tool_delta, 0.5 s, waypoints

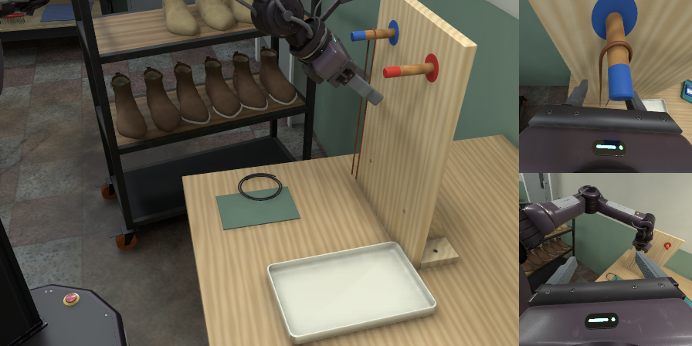R -348 236 704, 71 18 68, 70 -31 -65, 110. L 183 421 801, 76 65 10, 13 0 -99, 64. Camera 1528, 0 60 80, 100 0 0

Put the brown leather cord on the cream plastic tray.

R500500500500500500500 L500500500500501500436
